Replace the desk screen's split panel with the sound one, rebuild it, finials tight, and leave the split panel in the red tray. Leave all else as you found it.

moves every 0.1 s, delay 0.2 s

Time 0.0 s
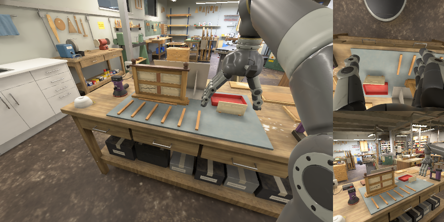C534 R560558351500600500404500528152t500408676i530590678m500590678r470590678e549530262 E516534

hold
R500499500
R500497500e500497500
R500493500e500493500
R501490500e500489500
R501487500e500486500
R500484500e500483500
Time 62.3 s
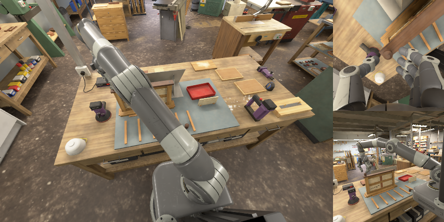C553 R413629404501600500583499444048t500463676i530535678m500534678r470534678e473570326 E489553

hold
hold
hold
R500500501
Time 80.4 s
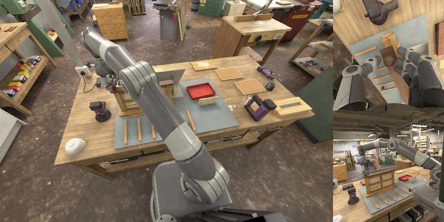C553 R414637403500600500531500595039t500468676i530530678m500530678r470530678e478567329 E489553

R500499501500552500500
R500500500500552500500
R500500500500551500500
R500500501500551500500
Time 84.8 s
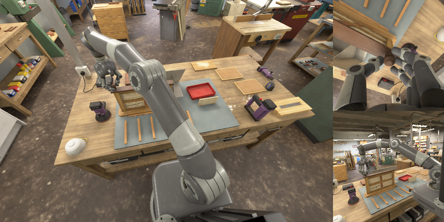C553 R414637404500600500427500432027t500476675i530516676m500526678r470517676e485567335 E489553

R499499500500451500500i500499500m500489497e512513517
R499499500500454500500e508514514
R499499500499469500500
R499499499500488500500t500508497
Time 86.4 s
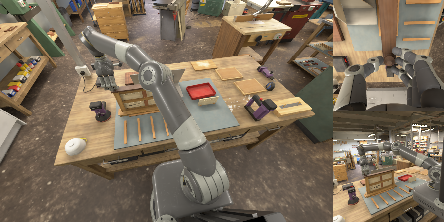C553 R414637404500600500513500401035t500473676i530520676m500531679r470521676e491574343 E489553

Ri500505501
R500499500500501500500r500503501
R500499500500516500500m500499500
R501500500500535500500e496491493
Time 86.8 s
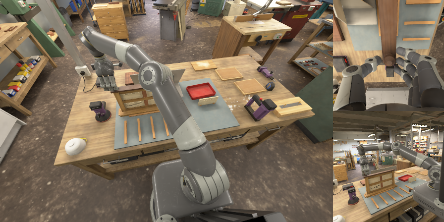C553 R414637404500600500512500401040t500468676i530529678m500531678r470528677e491574343 E489553

R501500499500546500500e491486486
R501499499500550500500e487486483
R501499499500551500500e487489483
R501499500500551500500
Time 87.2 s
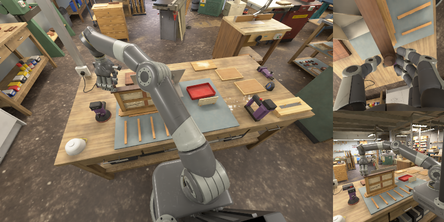C553 R414637404500600500460500408039t500468676i530530678m500530678r470530678e487570338 E489553

R501499500500550500500
R502500500500549500500
R501500499500549500500
R500500499500550500500
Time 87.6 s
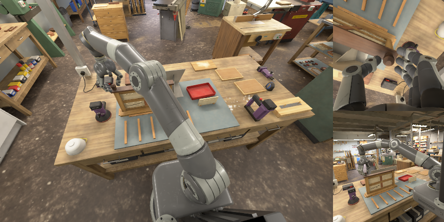C553 R414637404500600500411500454039t500468676i530530678m500530678r470530678e485568335 E489553

R500500499500550500500
R500500499500549500500
R500499499500549500500
R500500499500549500500
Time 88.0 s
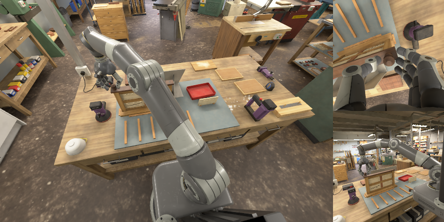C553 R414637404500600500404500528039t500468676i530530678m500530678r470530678e484567333 E489553

R500500500500549500500
R499500500500549500500
R499500500500550500500
R499500499500550500500
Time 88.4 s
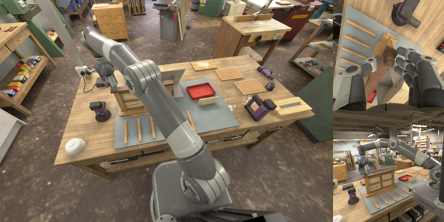C553 R414637404500600500457500590039t500468676i530530678m500530678r470530678e481566331 E489553

R500500500500551500500
R500500500500551500500
R499500500500551500500
R499500501500552500500
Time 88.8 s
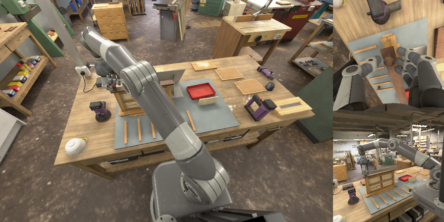C553 R414637403500600500523500597039t500468676i530530678m500530678r470530678e479567329 E489553

R499500501500552500500
R500499501500552500500
R500499500500552500500
R500500501500552500500
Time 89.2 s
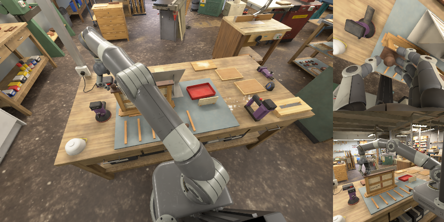C553 R413637404500600500585500552039t500468676i530530678m500530678r470530678e476568328 E489553

R500500501500551500500
R501500501500551499500
R501500500500552499500
R500500500500552500500t500501500i500499500r500499500
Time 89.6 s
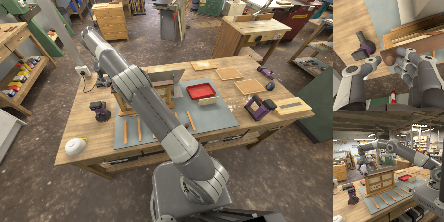C553 R413637404500600500597500476039t500468676i530530678m500530678r470530678e474568326 E489553

R501500501500538500500t500505500i500495500m500491500r500495500
R501500501500517500500m500490500
Rt500505500i500495500m500495500r500495500
Rt500505500i500495500m500501500r500495500
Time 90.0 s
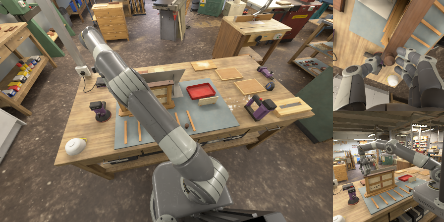C553 R413637404500600500556500417034t500470676i530527678m500528678r470528678e471570324 E489553

Rt500502500i500499500m500498499r500499500
Rt500503499i500499500m500495499r500499500
Rt500508497i500497499m500491498r500497499
Rt500514495i500494498m500489497r500493498
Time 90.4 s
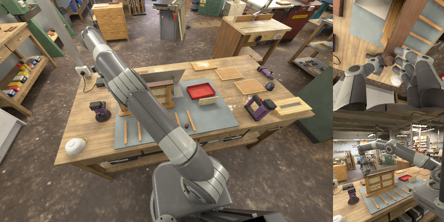C553 R414637404500600500555500416030t500474676i530523678m500528679r470523678e471570324 E489553

R500500500500486500500
R500500499500465500500t500513495i500494498m500487497r500494498
R500499499500452500500m500486497
R500499499501448500500
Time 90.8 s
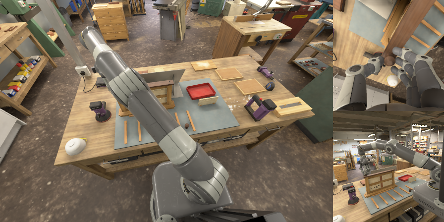C553 R414637404500600500567500426026t500477675i530518676m500527679r470518677e472570324 E489553

R501499499500447501500t500512496i500499500
R501499499500447501500
R501500500500448500500t500511496
R501500500500448500500t500510497i500501501m500487497
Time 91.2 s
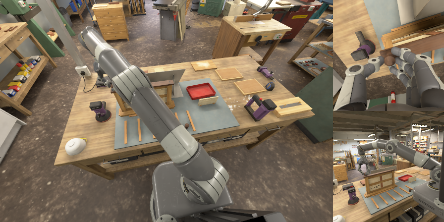C553 R413637404500600500600500496026t500477675i530515675m500527679r470515676e474569326 E489553

R501500500500448501500r500501501
R501500500500449501500t500509497
R501500500500448500500i500501500m500488497
R501500501500448500500t500508497m500489497r500501500
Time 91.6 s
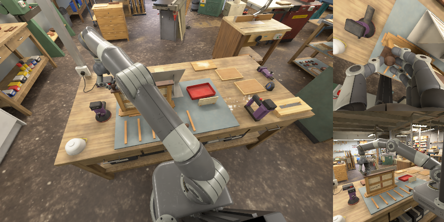C553 R414637403500600500573500568026t500477675i530516676m500527679r470516676e476567327 E489553

R501500501499448500500i500501500r500501500
R501500500499449500500t500507498
R500500501500450501500
R500500501500450501500t500508497
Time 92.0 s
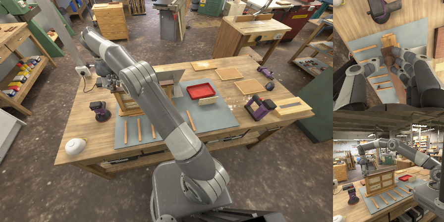C553 R414637403501600500494500600027t500476675i530517676m500527679r470517676e479566329 E489553

R500500501500451500500
R500500501500451500500
R500500500500450500500
R500500501500450500500
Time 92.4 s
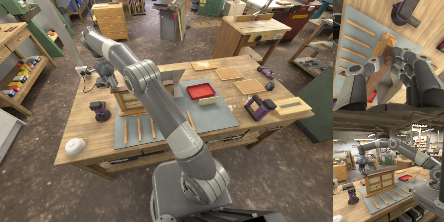C553 R414637404500600500427500568027t500476676i530517676m500526679r470517676e482566331 E489553

R500500501500450500500t500510497
R500500501500451500500r500499500
R499500501500451499500m500489497
R499500500500450499500
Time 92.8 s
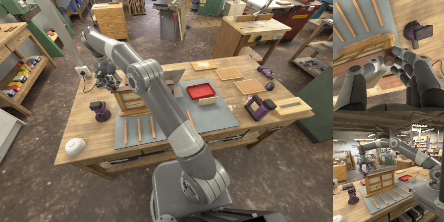C553 R415637404499600500400499499027t500476675i530517676m500526679r470517676e484566333 E489553

R499500500500450500500
R499500500499450500500e506506507
R499500500500450500500e509508513
R499500500500449500500t500508497m500490497r500501500e513511516
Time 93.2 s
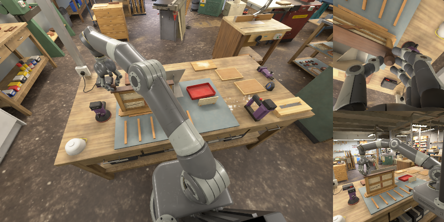C553 R414636404500600500422500438027t500476676i530517676m500526679r470516676e485567334 E489553

R499500500500450500500e512513517
R499500500500452500500e510513515
R500500500500461500500m500489497
R500500499500480500500t500509497m500488497e502504504
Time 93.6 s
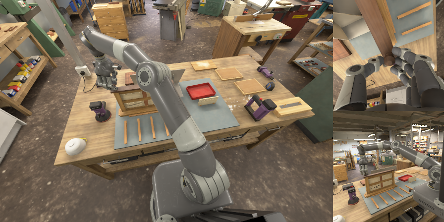C553 R414636404500600500487500401027t500476675i530517676m500527679r470517676e490572341 E489553

hold
R501500500
hold
R500500500t500505498m500493498
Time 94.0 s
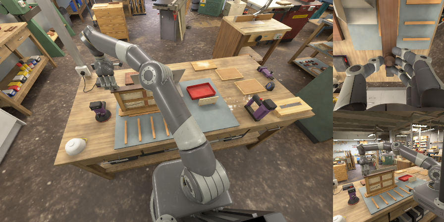C553 R414636404500600500513500401027t500476675i530517676m500526679r470517676e491574343 E489553

Rt500501500m500499500
Rt500499500i500501500m500501500r500502500
Rt500497500i500503500m500503500r500503500
Rt500496500i500505500m500504500r500505500
Rt500493500i500509501m500506500r500509501
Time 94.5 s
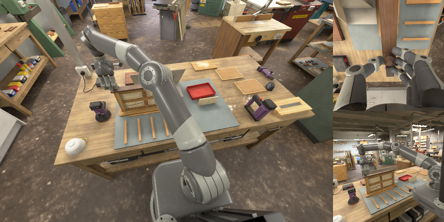C553 R414636405500600500513500401029t500475676i530517676m500528679r470518676e491574343 E489553

Ri500509501m500502499r500509501
Ri500507501m500499499r500507501
Ri500505501r500504501
hold
